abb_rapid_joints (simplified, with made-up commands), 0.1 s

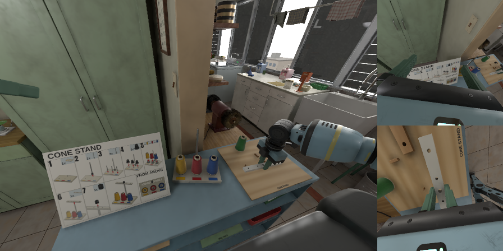R joints 83 80 -85 102 84 -78 -63, 392 -488 103, 0 0 -100, -100 7 -1, 22. L joints 15 130 28 124 -70 35 31, 437 233 531, 78 -34 -53, -43 -90 -6, 110. Torso joints 500. Base. Head -17 34. Camera 121 -26 603, 79 -24 -56, -29 -96 0
T_ROB_R: MoveAbsJ [83.3,80.1,-84.6,102.1,84.0,-77.9,-63.4], v10, fine, tool0;
T_ROB_R: g_MoveTo 22.0;
T_ROB_L: MoveAbsJ [14.7,130.1,27.6,124.3,-70.2,35.0,31.5], v10, fine, tool0;
T_ROB_L: g_MoveTo 110.0;
Set_torso [500.2];
Set_base [0.0,0.0,0.0];
Set_head [-17.1,34.4];

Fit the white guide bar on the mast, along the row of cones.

T_ROB_R: MoveAbsJ [86.4,76.0,-82.0,103.5,84.8,-84.1,-56.8], v400, fine, tool0;
T_ROB_R: g_MoveTo 18.2;
T_ROB_L: MoveAbsJ [14.6,130.1,27.6,124.3,-70.2,35.0,31.5], v20, fine, tool0;
Set_base [0.1,0.0,0.0];
Set_head [-17.0,34.4];
